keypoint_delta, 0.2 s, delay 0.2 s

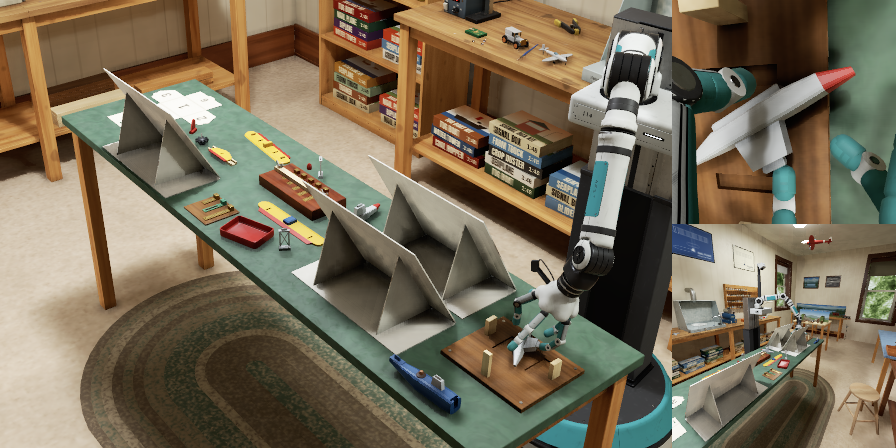R 462 1342 1684, -38 91 16, 85 41 -34, 69, tips 0 -42 146, 110 -36 132, 25 35 147, -25 35 147, -113 -37 129. Base. Camera 1395, 0 53 85, 100 0 0

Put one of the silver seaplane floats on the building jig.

R490489504504501499496498502t500500500i503499497m501501501r501499500l500500500 B500500500
